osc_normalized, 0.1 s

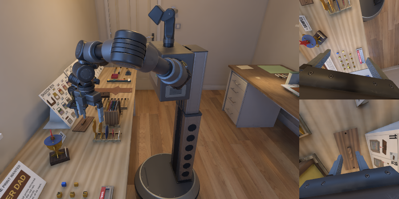R 627 -97 80, 0 -1 -100, 96 -27 0, 40. L 485 321 339, 0 1 -100, -78 63 0, 110. Base. Camera 352 1053 793, -16 -87 -47, -98 18 1

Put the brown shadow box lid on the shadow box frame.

[0.005, -0.002, -0.009, 0.000, 0.000, 0.000, 0.28, 0.000, 0.000, 0.000, 0.000, 0.000, 0.000, -1.00, 0.000, 0.000, 0.000]
